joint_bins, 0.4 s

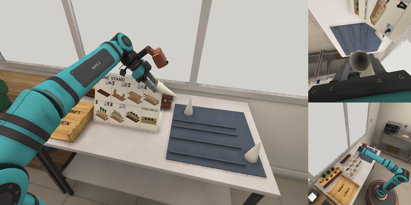R joints 4 -8 95 -38 83 78, 599 -174 311, 12 -62 -78, 98 18 1, 55. Camera -16 -319 700, 77 18 -61, 24 -97 1

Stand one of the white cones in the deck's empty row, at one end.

115 148 80 163 164 102 118
